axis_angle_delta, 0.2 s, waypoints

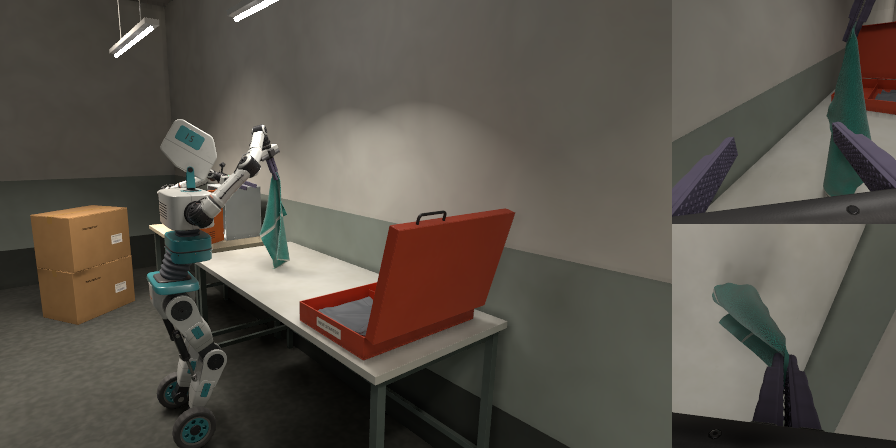R 509 -53 1321, 37 5 -93, 89 28 37, 3. L 471 236 1245, 65 -72 -24, -74 -67 0, 115. Base. Camera -467 -2170 1512, 53 83 -19, 84 -54 1

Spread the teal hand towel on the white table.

right position: 0.0 0.0 0.0; rotation: -0.28 -0.13 0.95 0.1; gripper: 0.0
base: 0.0 0.0 0.0
